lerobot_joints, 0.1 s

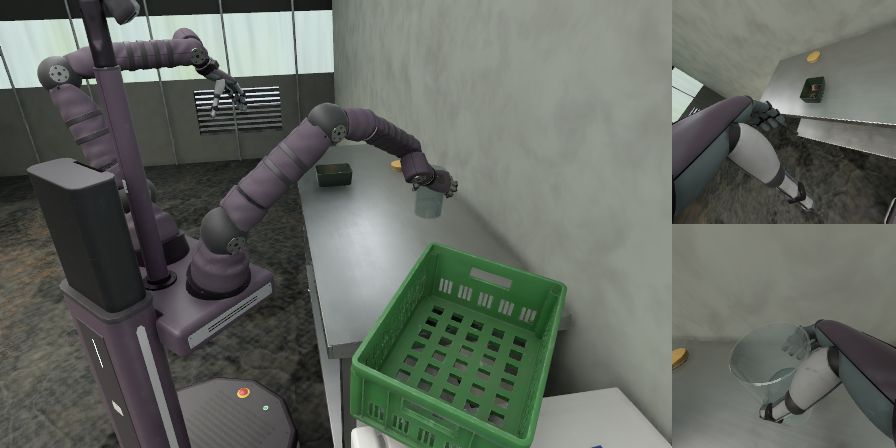R joints 13 37 -4 78 33 6 7, 792 -384 1012, 53 52 -67, 69 -72 0, 92, tips 14 -8 140, 21 98 141, 3 99 141, -13 98 136, -28 96 121. L joints -6 -15 16 113 -31 56 28, 467 224 1269, 0 0 -100, -100 0 0, 114, tips 15 24 137, 21 -109 141, 4 -109 141, -13 -110 136, -28 -111 118. Torso joints 538. Camera -520 -981 1600, 71 54 -46, 60 -80 -3
{"right_j1.pos": 12.6, "right_j2.pos": 36.8, "right_j3.pos": -4.3, "right_j4.pos": 77.6, "right_j5.pos": 32.8, "right_j6.pos": 6.4, "right_j7.pos": 6.8, "right_grip.pos": 80, "right_thumb_x.pos": 14.3, "right_thumb_y.pos": -8.1, "right_thumb_z.pos": 140.2, "right_index_x.pos": 20.8, "right_index_y.pos": 98.2, "right_index_z.pos": 140.9, "right_middle_x.pos": 3.4, "right_middle_y.pos": 99.0, "right_middle_z.pos": 140.7, "right_ring_x.pos": -12.8, "right_ring_y.pos": 97.5, "right_ring_z.pos": 135.6, "right_little_x.pos": -27.8, "right_little_y.pos": 95.9, "right_little_z.pos": 120.6, "left_j1.pos": -6.0, "left_j2.pos": -15.4, "left_j3.pos": 16.3, "left_j4.pos": 112.8, "left_j5.pos": -30.6, "left_j6.pos": 55.8, "left_j7.pos": 27.7, "left_grip.pos": 100, "left_thumb_x.pos": 15.1, "left_thumb_y.pos": 24.4, "left_thumb_z.pos": 137.4, "left_index_x.pos": 21.0, "left_index_y.pos": -109.2, "left_index_z.pos": 140.6, "left_middle_x.pos": 4.0, "left_middle_y.pos": -109.3, "left_middle_z.pos": 140.5, "left_ring_x.pos": -12.5, "left_ring_y.pos": -110.0, "left_ring_z.pos": 135.9, "left_little_x.pos": -28.1, "left_little_y.pos": -111.1, "left_little_z.pos": 118.1, "t1.pos": 537.6}

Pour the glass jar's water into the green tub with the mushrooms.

{"right_j1.pos": 3.5, "right_j2.pos": 32.2, "right_j3.pos": -9.6, "right_j4.pos": 84.4, "right_j5.pos": 33.1, "right_j6.pos": 2.1, "right_j7.pos": 9.0, "right_grip.pos": 67, "right_thumb_x.pos": 16.5, "right_thumb_y.pos": 26.1, "right_thumb_z.pos": 140.6, "right_index_x.pos": 20.0, "right_index_y.pos": 79.9, "right_index_z.pos": 140.7, "right_middle_x.pos": 4.0, "right_middle_y.pos": 88.7, "right_middle_z.pos": 140.5, "right_ring_x.pos": -11.8, "right_ring_y.pos": 91.3, "right_ring_z.pos": 135.7, "right_little_x.pos": -27.8, "right_little_y.pos": 96.1, "right_little_z.pos": 120.6, "left_j1.pos": -6.0, "left_j2.pos": -15.5, "left_j3.pos": 16.3, "left_j4.pos": 112.9, "left_j5.pos": -30.5, "left_j6.pos": 55.8, "left_j7.pos": 27.7, "left_grip.pos": 100, "left_thumb_x.pos": 15.0, "left_thumb_y.pos": 24.4, "left_thumb_z.pos": 137.4, "left_index_x.pos": 21.0, "left_index_y.pos": -109.2, "left_index_z.pos": 140.6, "left_middle_x.pos": 4.0, "left_middle_y.pos": -109.3, "left_middle_z.pos": 140.5, "left_ring_x.pos": -12.5, "left_ring_y.pos": -110.0, "left_ring_z.pos": 135.9, "left_little_x.pos": -28.1, "left_little_y.pos": -111.1, "left_little_z.pos": 118.1, "t1.pos": 537.9}
